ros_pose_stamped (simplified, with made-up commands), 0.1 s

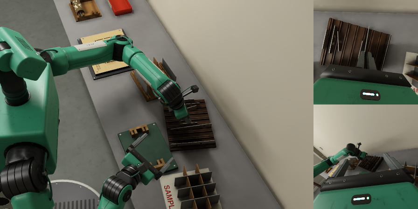R 491 -155 290, 68 72 -10, 66 -67 -33, 110. L 661 126 87, 42 3 -91, 6 -100 -1, 9. Base. Camera 380 -934 1399, 9 66 -75, 99 -13 1
right_pose: {position: {x: 0.4912, y: -0.1546, z: 0.2905}, orientation: {x: -0.720, y: -0.175, z: -0.564, w: 0.364}}
right_gripper: {position: 0.1100}
left_pose: {position: {x: 0.6608, y: 0.1259, z: 0.0866}, orientation: {x: -0.976, y: -0.030, z: -0.217, w: 0.010}}
left_gripper: {position: 0.0091}
base: {forward: 0.0000, left: 0.0000, turn_left: 0.000}

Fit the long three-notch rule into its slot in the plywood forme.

right_pose: {position: {x: 0.4911, y: -0.1543, z: 0.2905}, orientation: {x: -0.720, y: -0.176, z: -0.564, w: 0.364}}
left_pose: {position: {x: 0.6606, y: 0.1274, z: 0.0786}, orientation: {x: -0.975, y: -0.030, z: -0.219, w: 0.008}}
left_gripper: {position: 0.0095}
base: {forward: 0.0000, left: 0.0001, turn_left: 0.000}
